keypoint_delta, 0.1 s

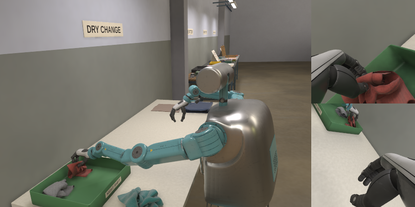R 126 536 1528, -5 100 -1, -100 -5 -8, 32, tips 16 23 124, 21 70 125, 4 71 126. L -460 668 1221, -42 89 16, 83 45 -32, 6, tips 10 -45 122, 22 -64 125, 5 -68 125. Base. Camera 1539, -1 26 96, 100 5 0

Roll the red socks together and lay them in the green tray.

R500500500505500500496500500t500500500i500501500m500500500 L511522498489496502499500499t508478489i498514495m499509496
